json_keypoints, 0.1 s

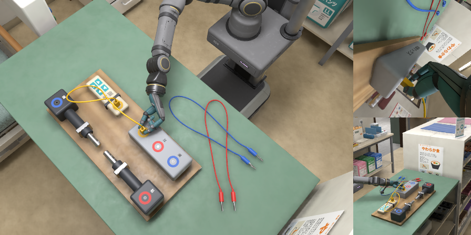R 693 73 94, 97 2 -24, -3 100 -6, 4, tips 14 28 104, 14 52 106, 6 38 52. Base. Camera 872 382 996, -29 -27 -92, -70 71 1
{"arm": {"points": [576.5, 70.7, 122.4, 693.5, 60.8, 94.9, 692.7, 84.7, 93.4], "thumb": [13.7, 28.2, 104.2], "index": [13.6, 51.5, 106.1], "middle": [5.5, 38.1, 52.4]}, "base": [0.0, 0.0, 0.000]}

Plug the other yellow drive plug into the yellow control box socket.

{"arm": {"points": [577.0, 70.2, 121.2, 694.1, 59.0, 93.9, 693.3, 85.3, 92.2], "thumb": [13.6, 26.1, 104.2], "index": [13.6, 53.1, 106.2], "middle": [5.5, 38.1, 52.3]}, "base": [0.1, 0.3, 0.000]}
